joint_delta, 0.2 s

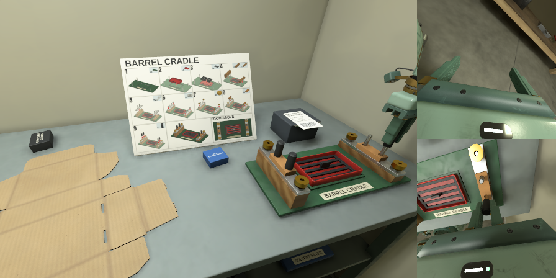R joints 140 73 -117 70 -127 124 -49, 499 -584 964, -1 0 -100, 2 -100 0, 17. L joints 0 24 -46 32 78 -77 43, -113 357 383, -86 -8 -51, -27 91 31, 110. Torso joints 188. Base. Head -14 34. Camera 221 -22 1238, 80 -20 -56, -25 -97 0

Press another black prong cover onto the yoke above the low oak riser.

R491504504505505490508483 B500500500
